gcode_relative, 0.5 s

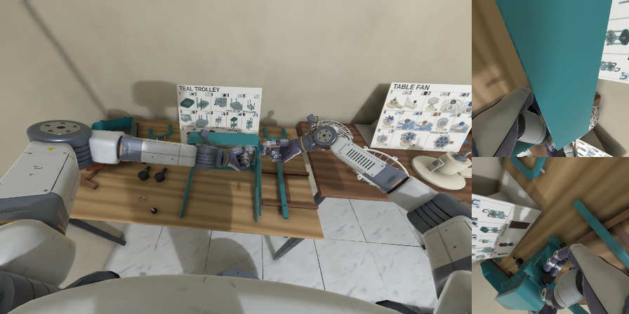R 583 -70 160, -3 100 0, 26 0 -97, 26, tips 15 26 125, 24 68 125, 6 67 125, -10 40 66, -22 39 59. L 567 -27 156, 47 -88 3, -22 -9 97, 0, tips 16 -38 124, 16 -52 126, 6 -44 65, -10 -42 57, -22 -41 52. Base. Head 5 49. Camera 128 6 619, 65 5 -76, 8 -100 0

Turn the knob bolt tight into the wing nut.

T1 G91 G1 X-0.3 Y0.9 Z1.4 A1.2 B-48.2 C-0.5 S26.5
